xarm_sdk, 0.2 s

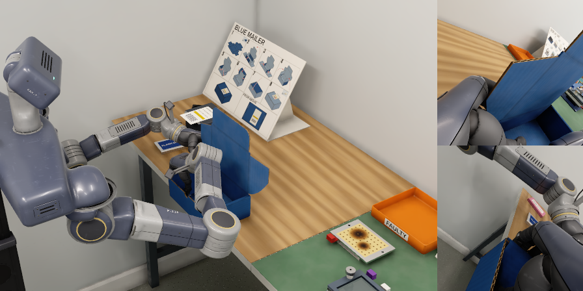R 478 94 41, 8 21 -97, -3 98 21, 42, tips 14 11 124, 21 68 126, 4 67 126, -13 67 122, -28 69 109. L 579 93 91, -24 -91 -32, -97 26 0, 48, tips 15 -15 124, 21 -78 126, 4 -79 125, -12 -79 121, -27 -81 109. Base. Camera -308 -1371 1221, 45 72 -53, 85 -53 0
right.set_servo_cartesian([477.9, 94.5, 40.6, 167.9, 4.9, -179.4])
right.set_gripper_position(371)
right.move_thumb(14.4, 10.6, 123.8)
right.move_index(20.7, 67.9, 125.8)
right.move_middle(4.2, 67.1, 125.5)
right.move_ring(-12.7, 67.1, 122.1)
right.move_little(-27.7, 69.3, 109.1)
left.set_servo_cartesian([579.0, 92.8, 90.7, 179.7, -71.0, -104.5])
left.set_gripper_position(427)
left.move_thumb(14.6, -15.2, 124.0)
left.move_index(20.9, -78.2, 125.6)
left.move_middle(4.0, -78.5, 125.3)
left.move_ring(-12.4, -78.8, 121.3)
left.move_little(-27.4, -81.0, 109.3)
base.move(0.0, 0.0, 0.0)

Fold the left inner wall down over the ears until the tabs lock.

right.set_servo_cartesian([477.8, 97.3, 32.4, 166.7, 4.8, -179.5])
right.set_gripper_position(356)
right.move_thumb(14.8, 11.0, 124.4)
right.move_index(20.7, 68.9, 125.7)
right.move_middle(4.2, 62.1, 125.5)
right.move_ring(-12.7, 67.0, 122.1)
right.move_little(-27.7, 70.4, 109.1)
left.set_servo_cartesian([578.8, 99.0, 89.9, 179.7, -70.1, -104.2])
left.set_gripper_position(429)
left.move_thumb(14.2, -15.5, 124.0)
left.move_index(20.8, -77.6, 125.7)
left.move_middle(4.0, -78.6, 125.3)
left.move_ring(-12.5, -78.6, 121.3)
left.move_little(-27.5, -81.2, 109.2)
base.move(0.0, -0.1, 0.0)
